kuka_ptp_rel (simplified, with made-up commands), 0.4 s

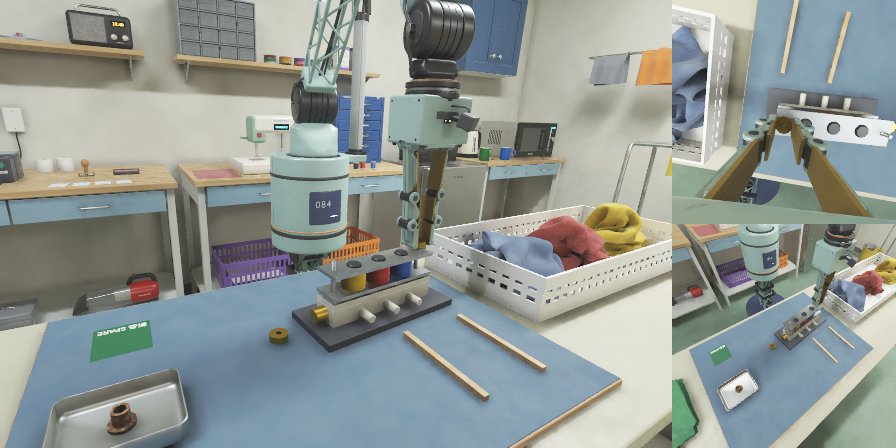R joints 10 39 109 0 31 166, 749 -130 148, 0 0 -100, 6 -100 0, 27. Torso joints 161. Base. Camera 1240 -587 354, -83 47 -29, 49 87 3

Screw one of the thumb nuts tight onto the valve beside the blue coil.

PTP_REL {A1 -0.02, A2 0.03, A3 0.01, A4 -0.07, A5 -0.02, A6 -22.29}
GRIP(42.2)
